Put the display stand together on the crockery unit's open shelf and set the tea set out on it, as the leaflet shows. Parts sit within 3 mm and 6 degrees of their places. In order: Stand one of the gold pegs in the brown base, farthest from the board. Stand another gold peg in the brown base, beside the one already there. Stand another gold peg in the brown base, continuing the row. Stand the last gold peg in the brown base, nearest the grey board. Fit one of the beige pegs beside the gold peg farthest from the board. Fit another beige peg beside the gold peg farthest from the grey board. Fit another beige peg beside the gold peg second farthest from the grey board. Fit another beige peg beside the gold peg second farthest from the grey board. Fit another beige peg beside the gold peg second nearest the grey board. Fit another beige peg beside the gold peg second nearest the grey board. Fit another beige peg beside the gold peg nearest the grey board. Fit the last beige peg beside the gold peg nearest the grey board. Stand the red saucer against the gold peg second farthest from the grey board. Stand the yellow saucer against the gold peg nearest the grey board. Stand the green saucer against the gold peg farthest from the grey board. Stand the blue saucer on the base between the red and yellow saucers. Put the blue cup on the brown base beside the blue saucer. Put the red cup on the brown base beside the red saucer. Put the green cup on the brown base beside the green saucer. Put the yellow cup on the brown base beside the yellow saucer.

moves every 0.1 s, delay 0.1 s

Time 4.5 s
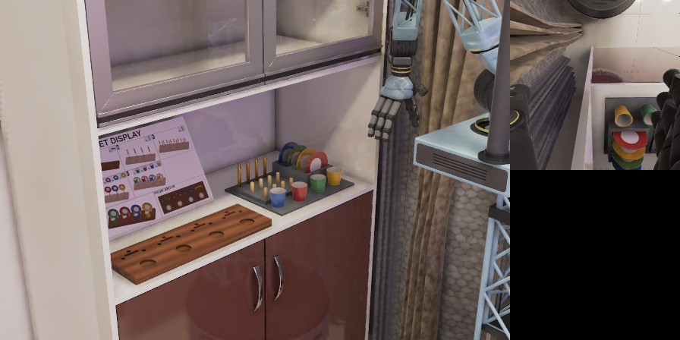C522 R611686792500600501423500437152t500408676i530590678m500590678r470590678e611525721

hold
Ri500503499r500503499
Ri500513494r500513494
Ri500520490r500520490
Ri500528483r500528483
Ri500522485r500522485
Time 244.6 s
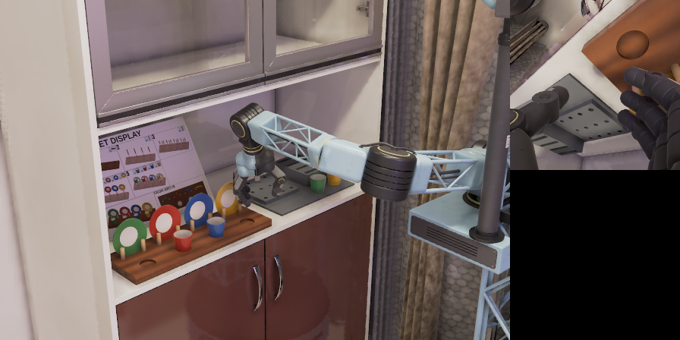C522 R502719741511594533401511501064t500455676i530543678m500543678r470543678e575660634

R535504541499496503500e500488505
R535504544499496504500e499486507
R534503544500495505500e498483510
R534502545500494506500e498480512
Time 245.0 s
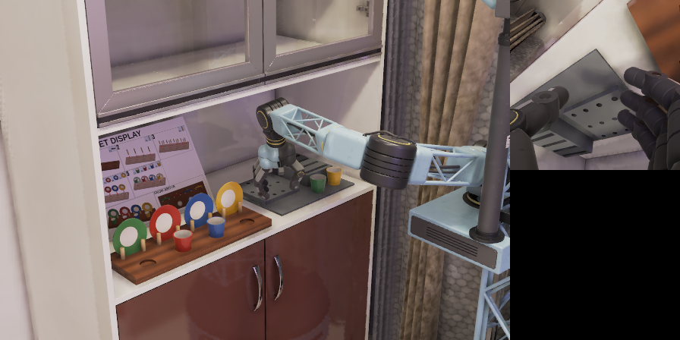C522 R517721759503595531400505494064t500455676i530543678m500543678r470543678e574654638

R535500544501494507500e499475515
R536497543501494507500e499472518
R537495542501494507500e499469522
R538493540501493507500e500467526
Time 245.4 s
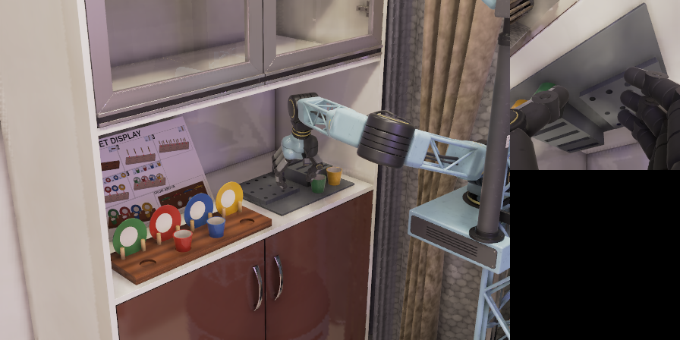C522 R531720777490595531401495485064t500455676i530543678m500543678r470543678e574641646

R538493538501493506500e500466529
R536495533500494505500e500468529
R530500527500495504500e500473527
R521506518500497503500e498486520
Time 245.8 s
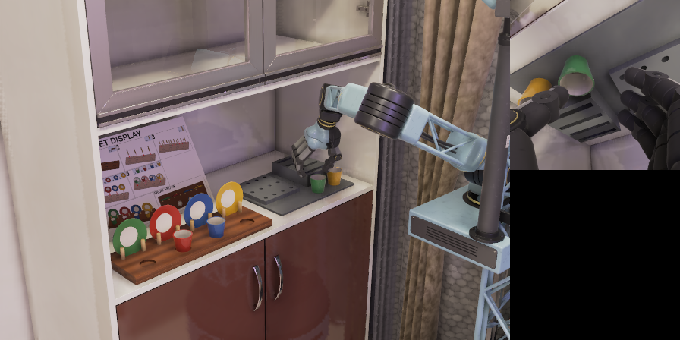C522 R546719791479593529404487475064t500455676i530543678m500543678r470543678e574627659

R511509509501498501500
R504506503
R501502501500500500500
R501500500
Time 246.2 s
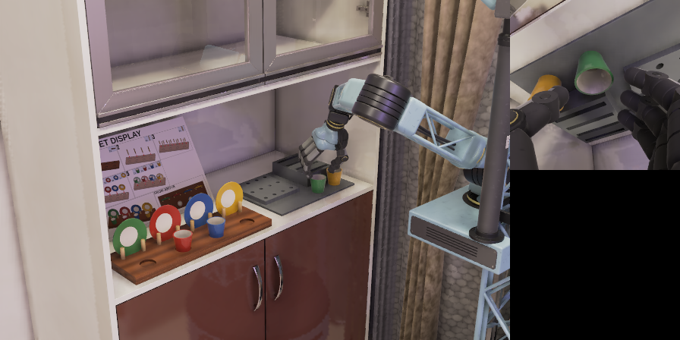C522 R549721793478593530405485473064t500455676i530543678m500543678r470543678e573626662

hold
R499502499
R498510500
R498517501
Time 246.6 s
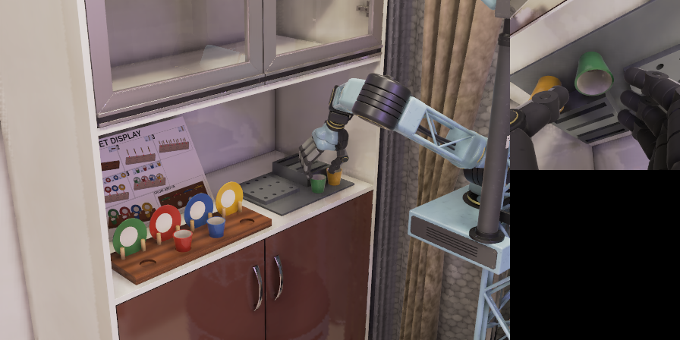C522 R548723793478593529405485474064t500455676i530543678m500543678r470543678e573627662

R499519501e492509502
R499518500t500502500i500498500m500498500r500498500
R500515500i500499500m500499500r500499500
R501511500t500501500r500500501
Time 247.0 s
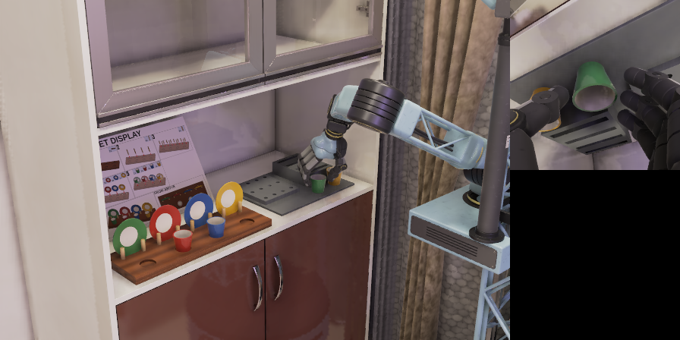C522 R548731793478593529405486474062t500456676i530542678m500542678r470542678e570630663

Rt500501500m500499500r500500501
Rt500505500i500497500m500497500r500497500
Rt500502500i500498500m500498500r500498500
Rt500505500i500495500m500495500r500495500
R500500500t500505500i500495500m500495500r500495500
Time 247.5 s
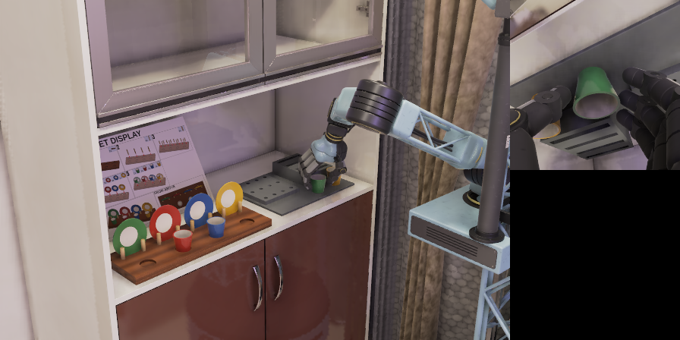C522 R548732793478593529405485474058t500459676i530540678m500540678r470541678e569630664

Ri500495500m500495500r500495500
Rt500505500i500495500m500495500r500494500
Rt500505500i500495500m500495500r500494500
Rt500503499i500499499m500498499r500499499
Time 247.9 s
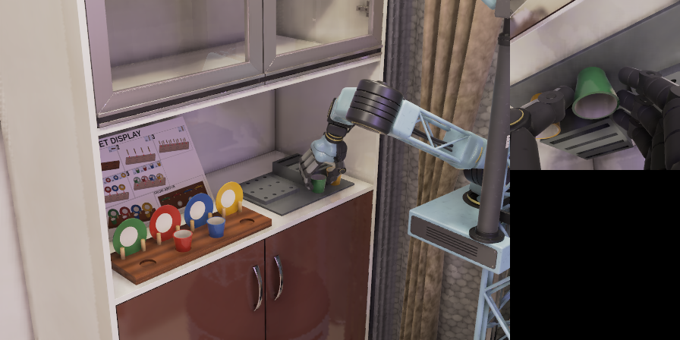C522 R548732793478593529405485474049t500463676i530534678m500535678r470534678e569630664

Rt500506498i500498499m500496499r500499499
Rt500510497i500497499m500494498r500497499
Rt500511497m500493498r500496499
Ri500496499m500491498r500495499
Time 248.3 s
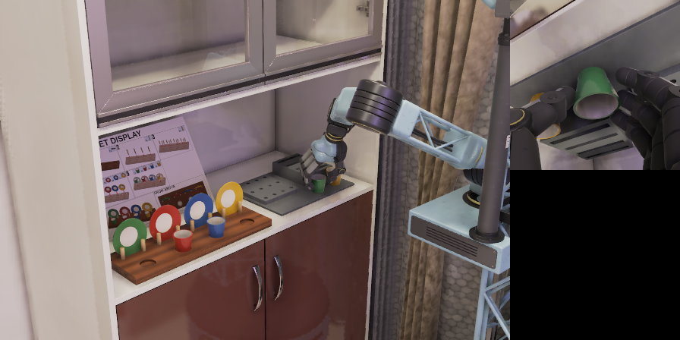C522 R548732793478593529405485474047t500466675i530531677m500536678r470531677e569630664

Rm500489498
Ri500497500m500487498
Rt500509498r500498500
R500495500
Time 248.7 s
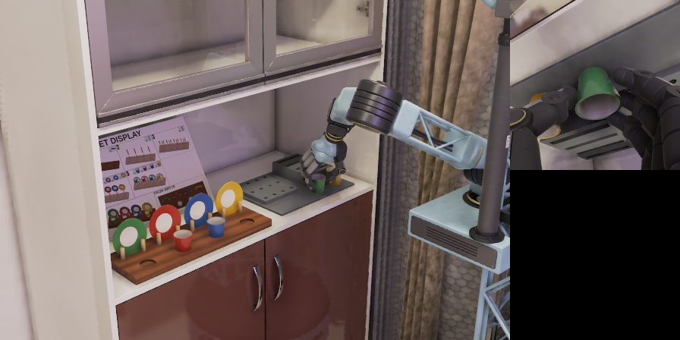C522 R548732793478593529405485474046t500467675i530528677m500537678r470528677e569630664

R500489500i500499500m500487498r500498500
R495483496500500498500e504500491
R488481490500501495500e504508484
R477483480500502491500e503518475
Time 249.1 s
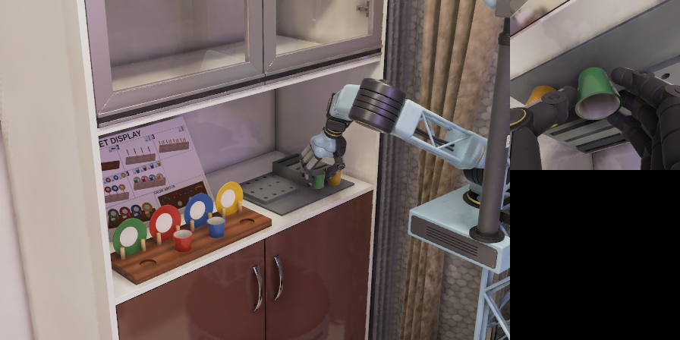C522 R546726791481594529404488474046t500467675i530527677m500537679r470528677e571630660

R469486471501502489500e503527469
R463490464501502489500e503531467
R461493461502502491500e503532470
R461495461503502493500e505529472
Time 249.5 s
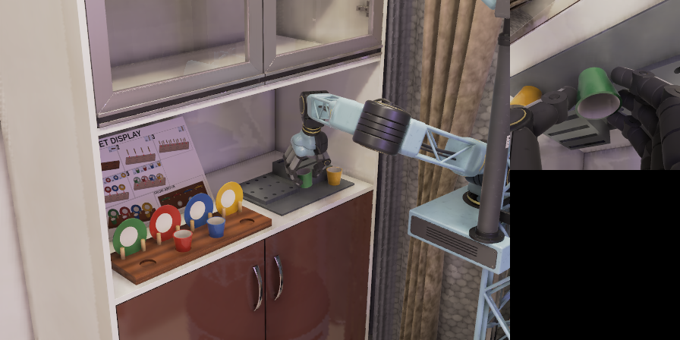C522 R532721777496595532403504477046t500467675i530527677m500537679r470528677e572642647

R462496460503502494500e505528475
R462496459503502495500e505526479
R462497459503501496500e505523482
R463497459503501497500e505521484
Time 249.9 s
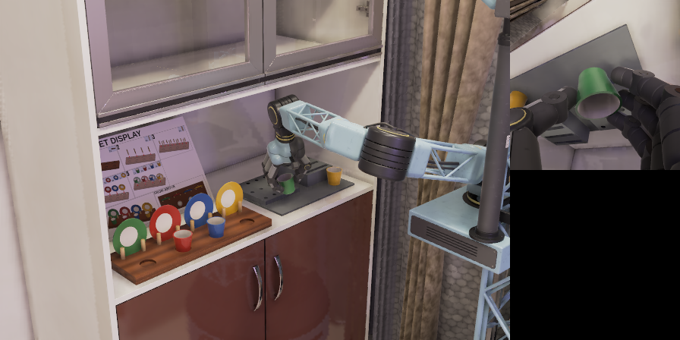C522 R514719758506593537403514481046t500467675i530527677m500537679r470528677e574654637

R463497459503501498500e504519487
R464497460503500499500e503517490
R466497462503500499500e502515492
R467496463502500499500e501511495
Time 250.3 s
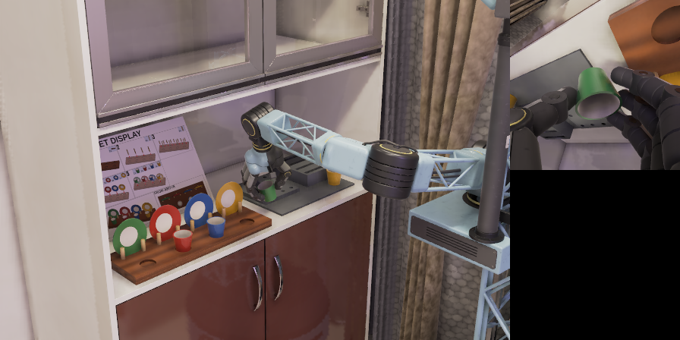C522 R500718743508591541403517483046t500467675i530527677m500537679r470528677e576662632

R467495464502500500500e499511497
R466495463502500501500e499510498
R465494460503500501500e498510499
R465493460502499501500t500509499m500486497e496507502
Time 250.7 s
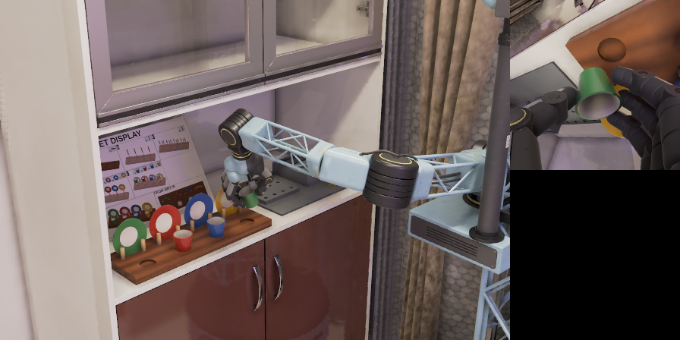C522 R486716727509589545403518484046t500467675i530527677m500537679r470528677e575667631

R465493462502499502500e496505503
R468493465502499503500e497503503
R470494466501498503500t500508499m500489498e496503504
R470494466501498503500t500506499i500501500m500490498r500499500e495502506
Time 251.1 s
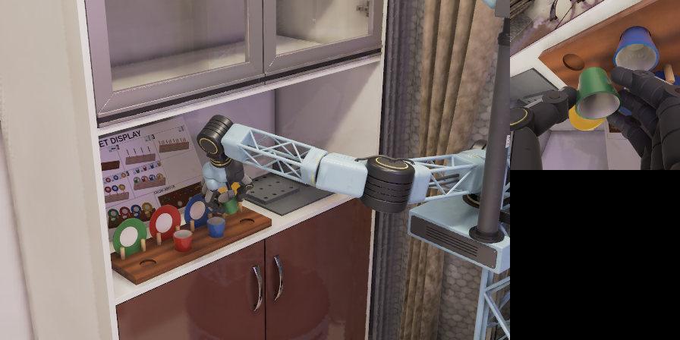C522 R472713711506587548403516483046t500467676i530527677m500537679r470528677e573669633

R468494465500498504500t500505499r500501500e493501508
R465494463500497505500t500504499i500502500m500491498e491501510
R464494462500497505500t500503499m500492498e490499513
R463496462499497505500r500501500e488500517
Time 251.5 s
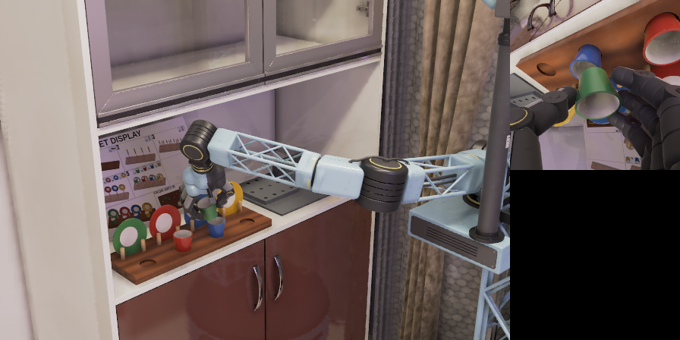C522 R457711696500587550403511480047t500466676i530528677m500536679r470528677e569670638

R462498463497496506500t500504499m500490498e487499519
R461503464495495507500t500507498i500499500m500489498r500499500e485501521
R460507464494495507500t500509498i500498500r500498500
R460513467493495507500m500489498
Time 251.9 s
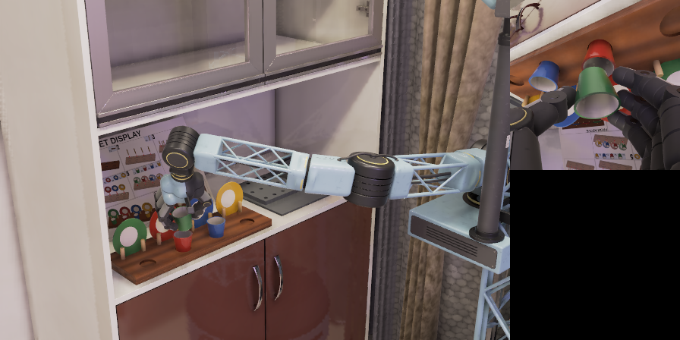C522 R441712680490588546403502474046t500466676i530528677m500536678r470528677e562670648

R461517470491494508500t500509498
R464521475489494507500t500508498m500490498
R469523480489494506500t500507498
R476522488491495505500t500506499i500501501
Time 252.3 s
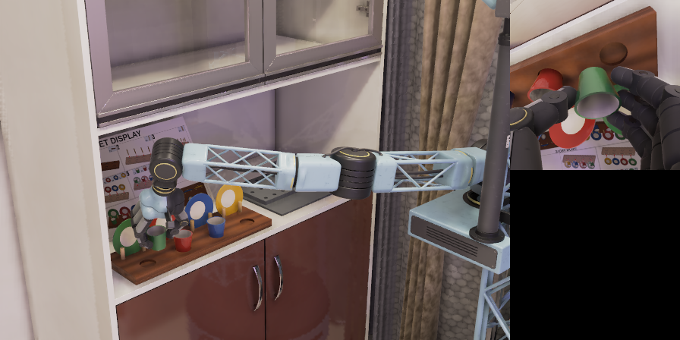C522 R425722668478592532406489467046t500467676i530527677m500536678r470528677e554672662

R486518492494497504500m500491498
R493511497496498502500t500505499i500501500r500501500
Rt500505499
R499500501t500504499i500501500m500492499
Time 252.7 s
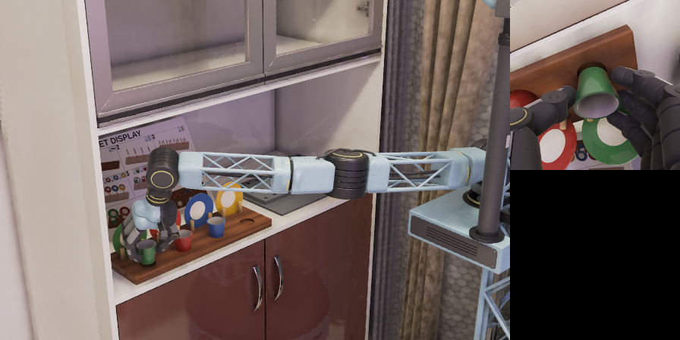C522 R422727666476593528407486465046t500466676i530528677m500536678r470528677e553675664

Rt500505499m500491498
Rm500490498
R501500500500500501500t500506499i500499500
R502501499501500501500
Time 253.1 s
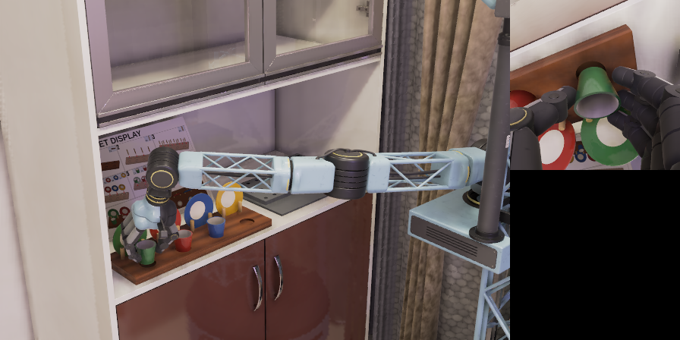C522 R422727666475593528407485465046t500466676i530528678m500536678r470528677e553674663

R503503498502500501500
R502505501
R501505500i500501500m500491499
R500505501t500505499
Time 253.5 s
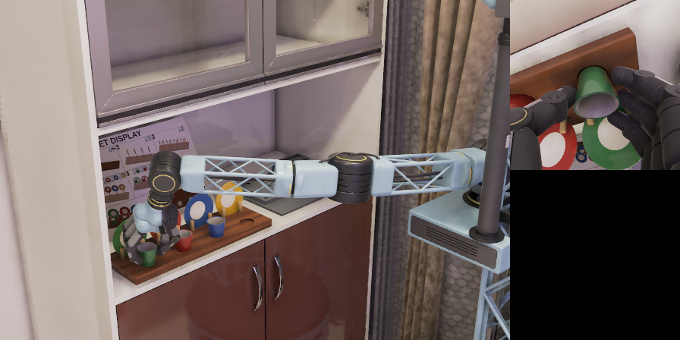C522 R422729666474592529407485465046t500466676i530528677m500536678r470528677e555675659

R500505501m500492499
hold
R501501500m500492498
Rt500504499
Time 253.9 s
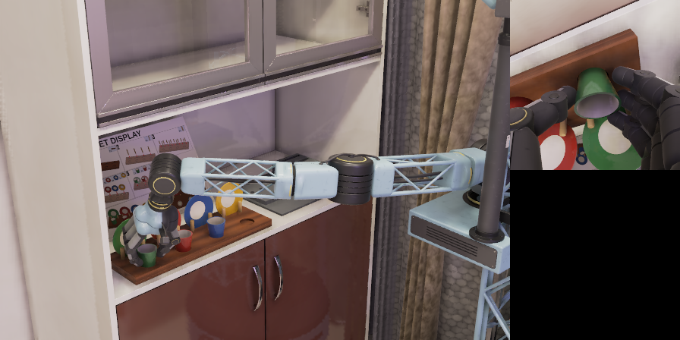C522 R422730666474592529407485465047t500466676i530529678m500536679r470528677e555676659

R500499500m500491498
R500499500m500490498
hold
hold
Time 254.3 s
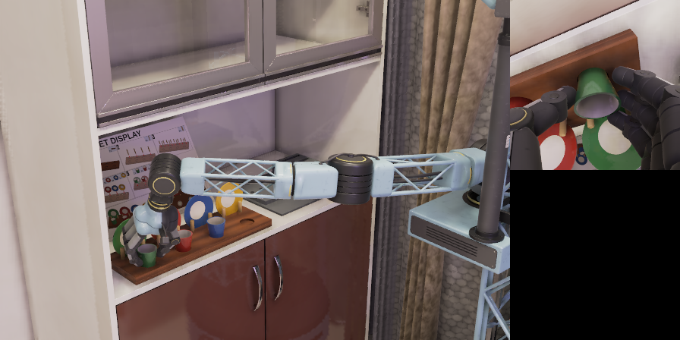C522 R422730666474592529407485465046t500466676i530529678m500536678r470528677e555676659

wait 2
Rm500492498
Rt500502499m500496499
Rt500499500m500501500
Ri500501500r500501500
Rt500499500m500501500
Rt500499500i500502500m500501500r500502500
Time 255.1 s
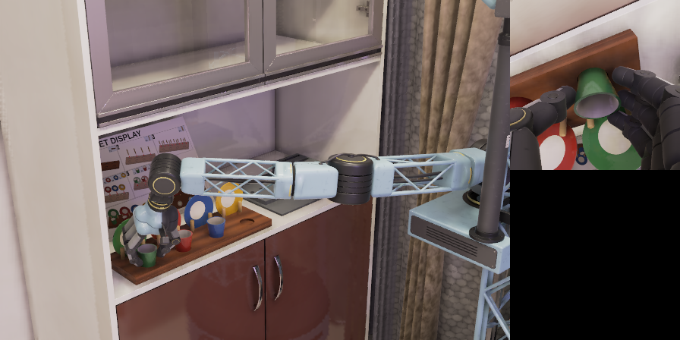C522 R422730666474592529407485465049t500464676i530529678m500537679r470529677e555676659

Rt500498500i500503500m500502500r500503500
Rt500494500i500507500m500506500r500507500
Rt500492500i500511501m500508500r500511501
Rt500492500i500511501r500511501
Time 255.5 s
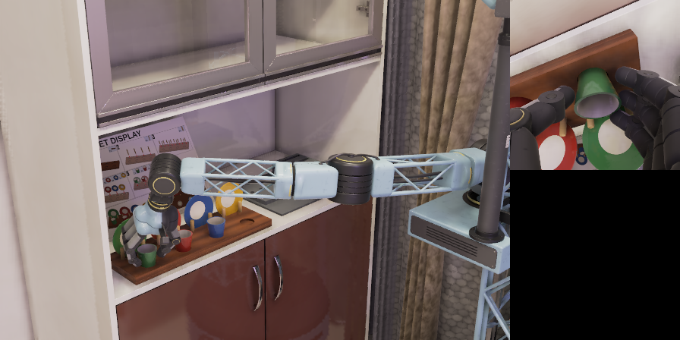C522 R422730666474592529407485465059t500460676i530536678m500542679r470535678e555676659

Ri500507500m500503499
Rm500499500
Rm500498500
R501495500i500501500
R500489500
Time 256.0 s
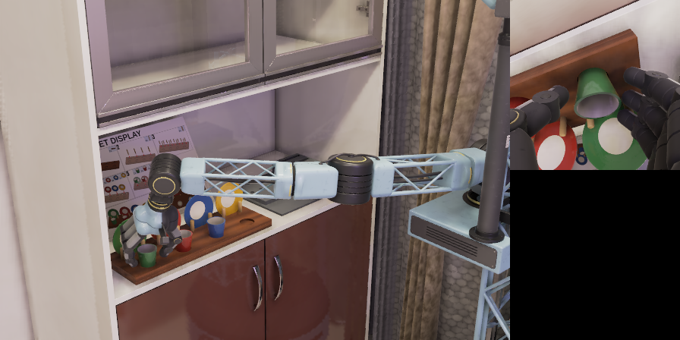C522 R422730666474592529407485465065t500455676i530542678m500544678r470543678e555676659

R500484500
R500482501
R501481500
R503481502
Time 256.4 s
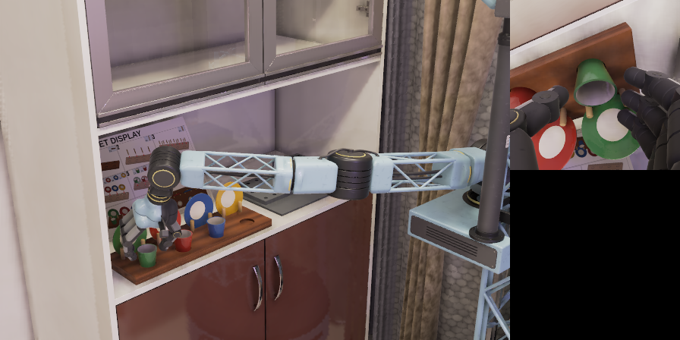C522 R422722666474592529407485465065t500455676i530543678m500543678r470543678e554672662

R507484509501500500500
R513488517502500499500
R517492522502499499500m500499500
R522495527e521493465
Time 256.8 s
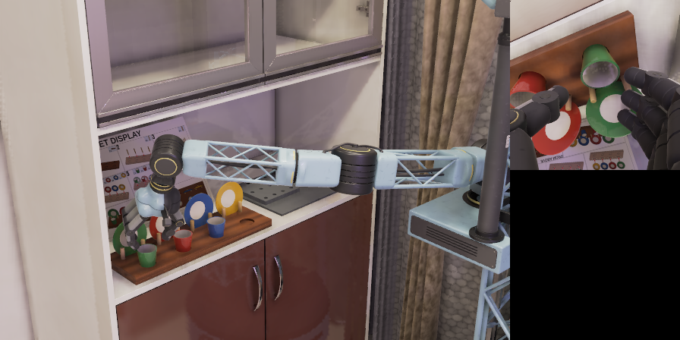C522 R426717671475592530407486465065t500455676i530543678m500543678r470543678e559667653

R526498530501499499500
R529501531
R533502536499499499500e522487474
R538502539498499498500e522485478
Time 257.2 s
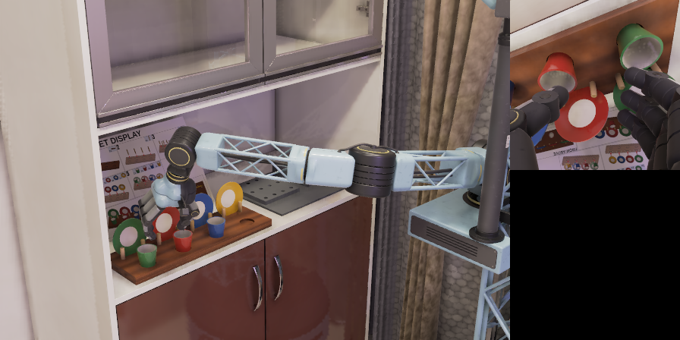C522 R437717683475592530408487463064t500455676i530543678m500543678r470543678e569663640

R539502539497499498500e520483483
R538503538497499498500e517482488
R537503536497499498500e513481493
R536503535497499498500e511480497
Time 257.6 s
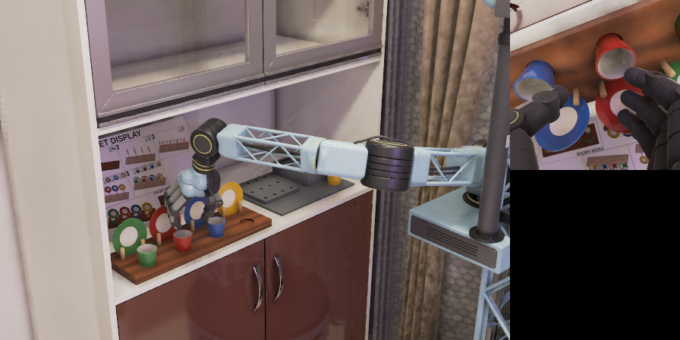C522 R453718699475594524409486461064t500455676i530543678m500543678r470543678e576655635

R535502533497499499500e508482499
R534502532497500499500e507483501
R534502532497500498500e506483503
R534502532497499498500e505482505
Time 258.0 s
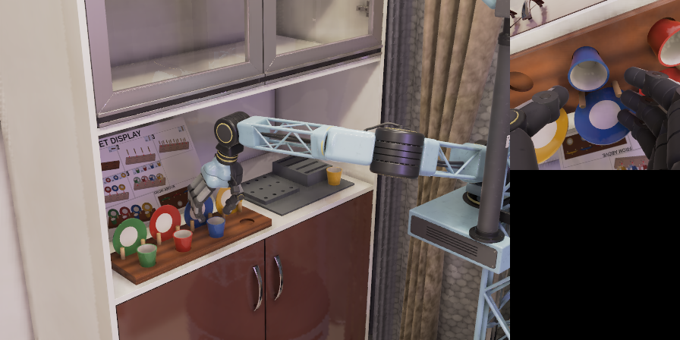C522 R468719713476595519409485461064t500455676i530543678m500543678r470543678e580646635

R535502532497499499500e504482506
R535502533497500499500e503482508
R536502534497500499500e502482509
R537502535e502482510
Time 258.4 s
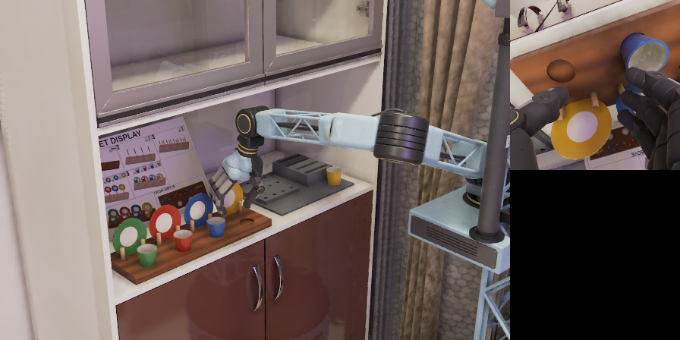C522 R482721727477596514410484460064t500455676i530543678m500543678r470543678e582638638

R538501535499500500500e502483510
R538501535e501485511
R538501536500501500500e500486511
R538501536e500487511
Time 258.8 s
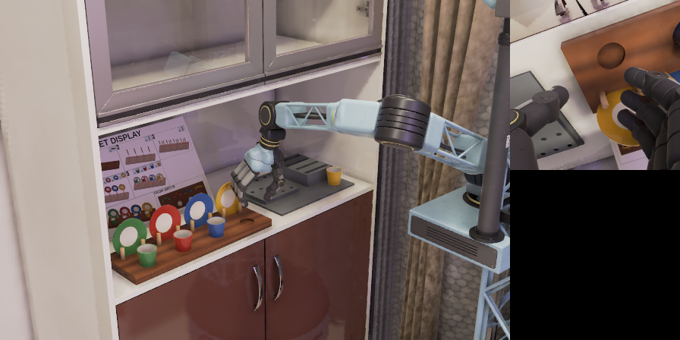C522 R500721743476596512410482460064t500455676i530543678m500543678r470543678e583631643

R540500537502502500500e500488511
R541500539503502501500e500489510
R541499539504502501500e500490510
R541499540505503501500e499492510
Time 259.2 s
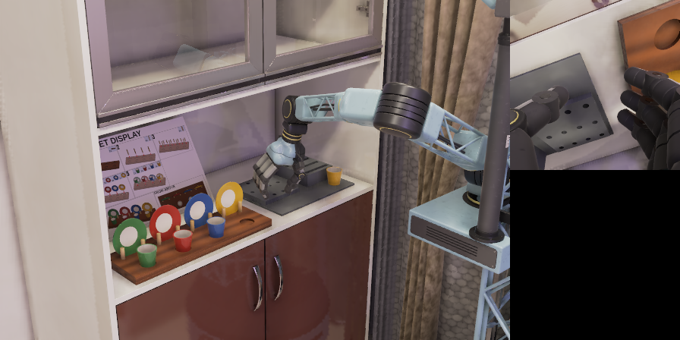C522 R515722757474596515410482462064t500455676i530543678m500543678r470543678e583625648

R541498540506504501500e498493509
R541496540507504502500e497495510
R540495540507503501500e497494510
R539494540507504501500e496495512
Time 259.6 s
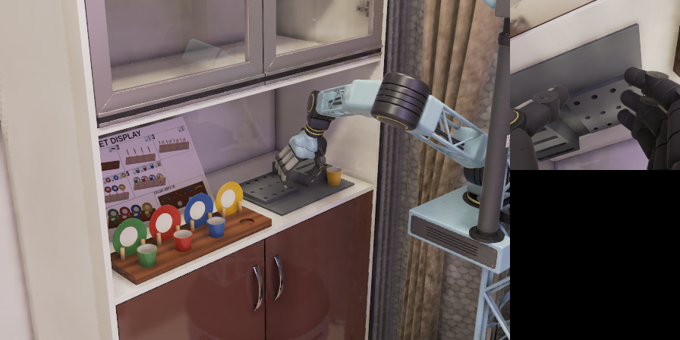C522 R532721774472593524408482464064t500455676i530543678m500543678r470543678e582622652

R539493541508504501500e494496514
R539492541508504501500e494495515
R539492541508504500500e492495519
R537495541507504500500e490496521
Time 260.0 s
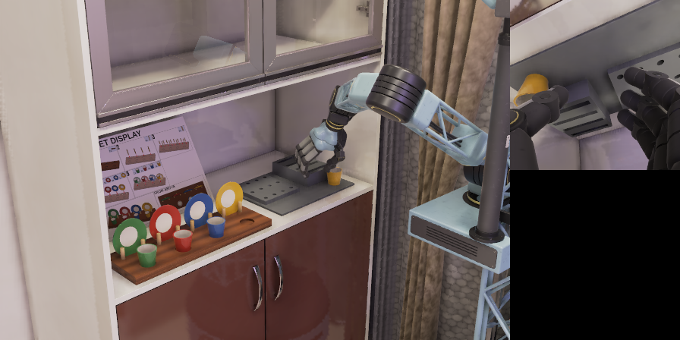C522 R549717792472590535407484467064t500455676i530543678m500543678r470543678e580618660

R534499538507504500500e489498522
R529504532506504500500e489501521
R520509521e489504516
R511512511502501500500e490506510
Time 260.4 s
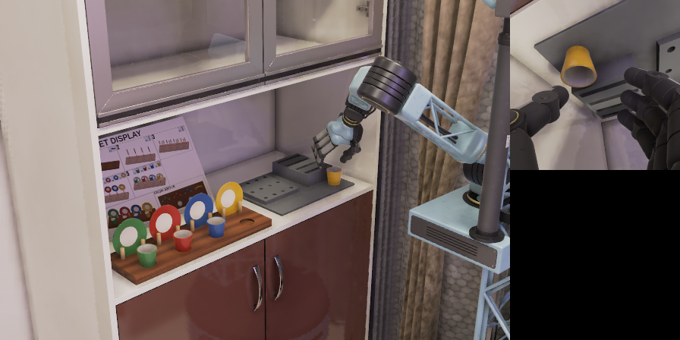C522 R562718807474586543405486471064t500455676i530543678m500543678r470543678e575618669

R504509504e494504503
Re498502500
hold
hold
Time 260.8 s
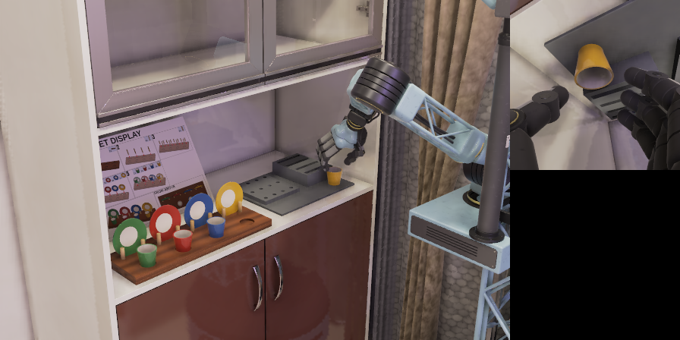C522 R564721809474586544405486471064t500455676i530543678m500543678r470543678e574619670

R499507500
R498515500
R499520501
R500519500t500502500i500498500m500498500r500498500
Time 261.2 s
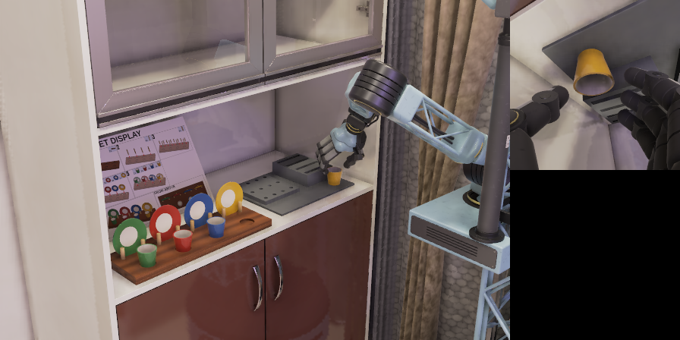C522 R563726809474586545405486471064t500455676i530543678m500543678r470543678e571621672

R500515500i500499500m500499500r500499500
R500510500t500506499i500497500m500497499r500497499
Rt500501500i500499500m500499500r500499500
R501502500t500505499i500497499m500497499r500497499
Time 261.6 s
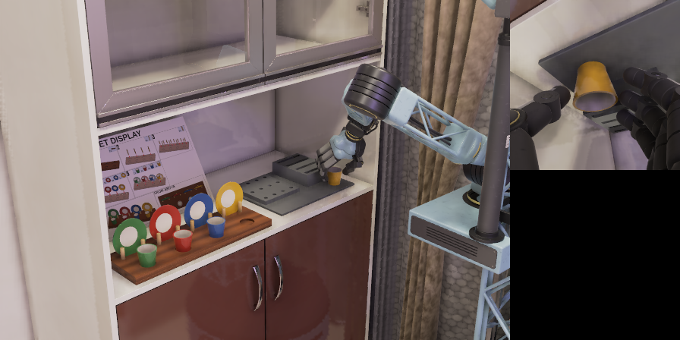C522 R563731809474586545405486471059t500458676i530541678m500541678r470541678e569623673

Rt500499500i500499500m500499500r500499500
R500500500t500503500i500497500m500497500r500497500
Rt500504500i500496500m500496500r500496500
Ri500495500m500496500r500495500
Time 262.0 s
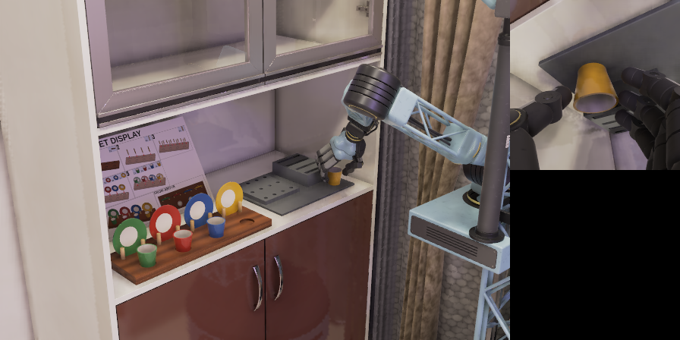C522 R563731809474586545405486471054t500460676i530538678m500538678r470538678e569623673

Rt500505500i500495500m500496500r500495500
Rt500501500i500495500m500500501r500495500
Rt500499500i500496500m500501500r500496500
Rt500502500i500501500m500498500r500501500
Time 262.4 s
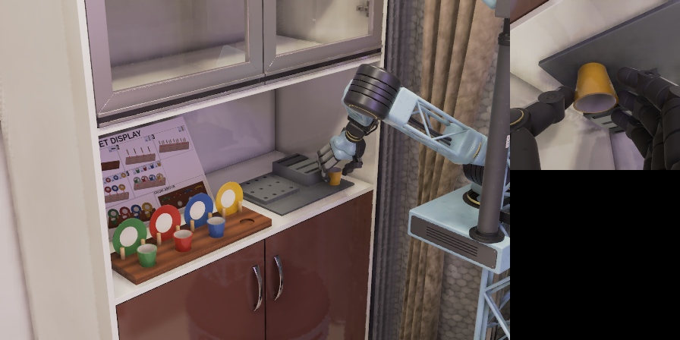C522 R563731809474586545405486471052t500462676i530532678m500538678r470532678e569623673

Rt500507499i500499500m500495499r500499500
Rt500512497i500497499m500493498r500497499
hold
Rt500511497i500495499m500491498r500495499
Rt500509498m500489498
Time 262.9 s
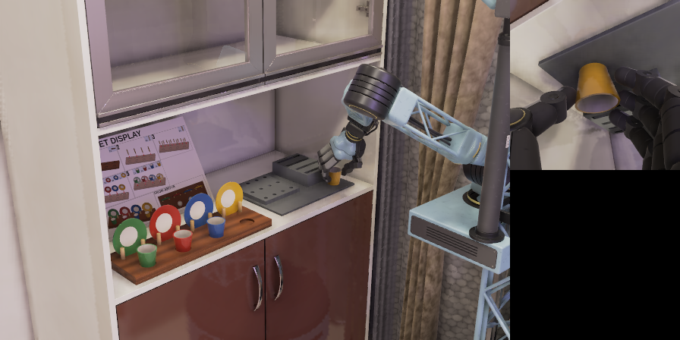C522 R563731809474586544405486471048t500467675i530530677m500539678r470530677e569623673

Rm500488498
Ri500498500m500487498r500498500
hold
R500496500
R500490500
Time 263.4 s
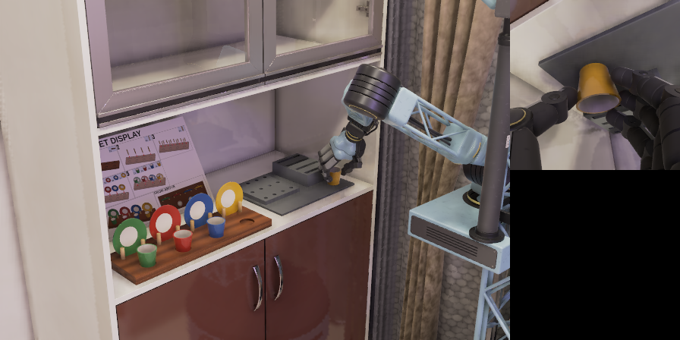C522 R563730809474586544405486471048t500467675i530526677m500539678r470526677e569623673

R496484496501502500500e508497486
R489481489501505499500e510502474
R480481481501508498500e512509464
R474483477500510498500e509520458
